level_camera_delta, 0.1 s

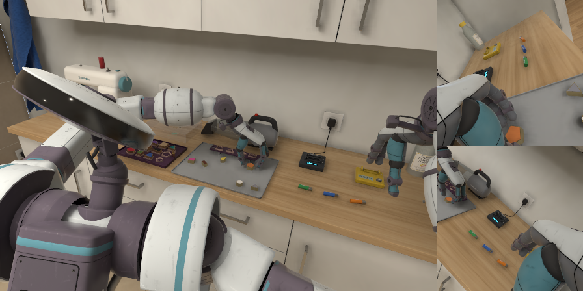R 437 389 596, 0 100 0, 16 0 99, 119, tips 21 -14 152, 30 130 154, 6 130 155. L 148 587 954, 1 100 0, -100 1 8, 37, tips 21 -29 153, 34 -87 155, 9 -87 154. Base. Camera 623, 1 48 88, 100 -3 0

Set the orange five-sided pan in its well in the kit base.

R500500500 L500509500500500500498t501497500i500501500m500500500 B500500500
